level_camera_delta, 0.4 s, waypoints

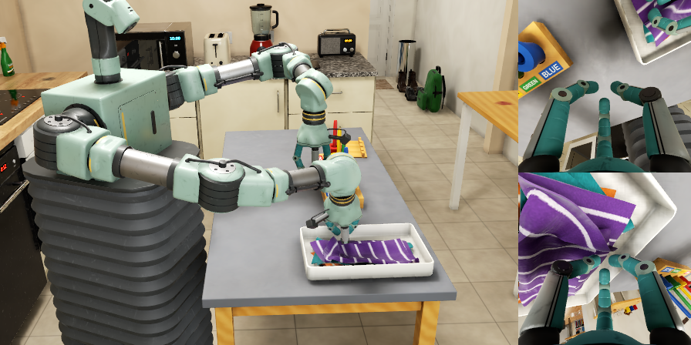R 195 688 1151, 11 90 42, -1 -42 91, 15, tips 0 -16 147, 13 8 147, -14 8 147. L 131 586 1295, 0 100 -1, 2 -1 -100, 22, tips 0 19 147, 16 -10 147, -17 -10 146. Base. Camera 739, -1 41 91, 100 3 0

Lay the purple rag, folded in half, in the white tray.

R436505504500500500501t500500500i500500500m499501500 L500500500500500500499t500501500i500500500m500500500 B500500500
